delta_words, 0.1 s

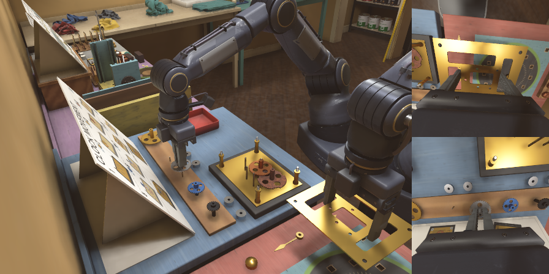R -90 486 637, 0 100 0, 50 0 -87, 11. L 240 449 400, 0 100 0, 50 0 -87, 88. Base. Camera 553, -3 55 83, 100 5 0

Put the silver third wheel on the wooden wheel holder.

R down 6 close 11 L up 1 close 10 B500500500
